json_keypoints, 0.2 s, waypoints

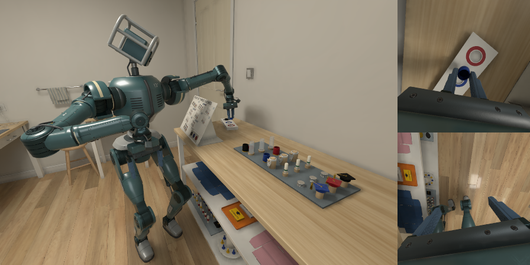R 379 -173 108, 0 0 -100, 0 -100 0, 110. L 117 721 81, 11 -3 -99, -28 -96 0, 27. Base. Camera 986 -440 484, -69 63 -34, 69 73 -5
{"right": {"points": [378.7, -173.3, 227.9, 378.7, -108.2, 108.0, 378.6, -238.2, 107.9]}, "left": {"points": [104.0, 724.9, 200.4, 110.9, 697.9, 81.3, 124.1, 743.5, 81.2]}, "base": [0.0, 0.0, 0.000]}

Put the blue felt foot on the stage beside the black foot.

{"right": {"points": [378.7, -173.2, 228.0, 378.7, -108.2, 108.0, 378.7, -238.2, 108.0]}, "left": {"points": [63.6, 743.4, 181.0, 74.2, 715.5, 62.4, 87.4, 760.9, 62.3]}, "base": [0.4, -0.1, 0.000]}
